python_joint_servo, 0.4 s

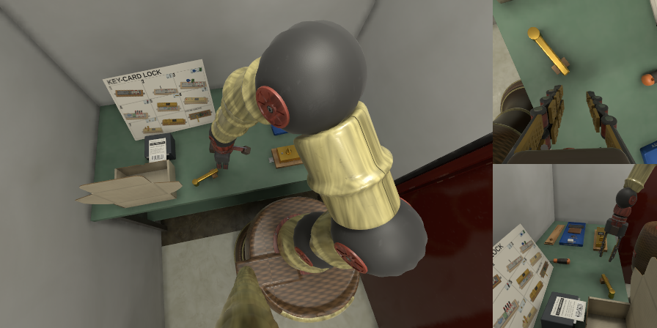R joints -30 -1 43 115 -1 14 -44, 400 216 133, 14 8 -99, 96 -25 12, 38. Torso joints 326. Base. Camera 33 184 942, 38 -7 -92, -17 -99 0
arm.servo_j([-0.531, -0.020, 0.746, 2.001, -0.014, 0.251, -0.773])
arm.gripper.move(0.038)
torso.move(0.326)
base.move(0.000, 0.000, 0.000)

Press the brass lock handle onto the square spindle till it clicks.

arm.servo_j([-0.690, 0.051, 0.711, 1.913, 0.008, 0.345, -0.942])
